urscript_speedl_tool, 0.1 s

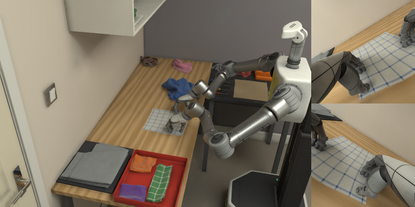R 176 1178 1775, -5 99 -11, -97 -2 24, 39, tips 14 23 134, 25 78 135, 7 78 135, -11 79 131. L 130 1178 1590, 1 99 13, 97 2 -24, 39, tips 14 -23 134, 25 -78 135, 6 -78 135, -11 -78 132. Base. Camera 1195, 0 53 85, 100 0 0

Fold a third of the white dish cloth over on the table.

speedl(in_tool([0.012, -0.099, -0.002, 0.00, 0.00, 0.00]), a=5) # right
rq_move(156) # right
set_thumb([0.000, 0.000, 0.000]) # right
set_index([0.000, 0.000, 0.000]) # right
set_middle([0.000, 0.000, 0.000]) # right
set_ring([0.000, 0.000, 0.000]) # right
speedl(in_tool([-0.018, 0.102, -0.004, 0.00, 0.00, 0.00]), a=5) # left
rq_move(154) # left
set_thumb([0.000, 0.000, 0.000]) # left
set_index([0.000, 0.000, 0.000]) # left
set_middle([0.000, 0.000, 0.000]) # left
set_ring([0.000, 0.000, 0.000]) # left
set_base([0.000, 0.000, 0.00])
